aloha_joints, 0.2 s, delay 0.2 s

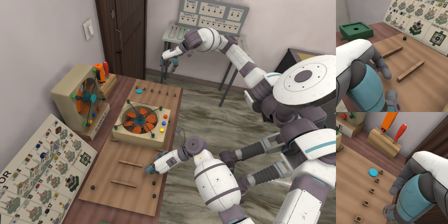R joints 152 88 -92 123 73 -87 53, 620 -490 1017, -1 -1 -100, 94 -35 0, 13, tips 22 34 153, 23 82 154, 9 54 93. L joints 119 42 -86 122 35 -87 135, 780 54 871, 41 -42 -81, -73 -69 -1, 14, tips 24 -34 133, 26 -82 136, 9 -54 93. Torso joints 266. Base. Camera 860 443 1697, -20 -64 -74, -98 17 11
[2.085, 0.740, -1.507, 2.131, 0.603, -1.525, 2.361, 0.12, 0.024, -0.034, 0.133, 0.026, -0.082, 0.136, 0.009, -0.054, 0.093, 2.648, 1.537, -1.614, 2.140, 1.267, -1.518, 0.923, 0.11, 0.022, 0.034, 0.153, 0.023, 0.082, 0.154, 0.009, 0.054, 0.093, 0.266, 0.000, 0.000, 0.000]

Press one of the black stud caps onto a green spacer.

[2.159, 0.769, -1.522, 2.078, 0.784, -1.384, 2.012, 0.12, 0.024, -0.034, 0.134, 0.026, -0.082, 0.136, 0.009, -0.054, 0.092, 2.646, 1.537, -1.616, 2.140, 1.266, -1.517, 0.924, 0.11, 0.022, 0.034, 0.153, 0.023, 0.081, 0.154, 0.009, 0.054, 0.093, 0.266, 0.000, 0.000, 0.000]
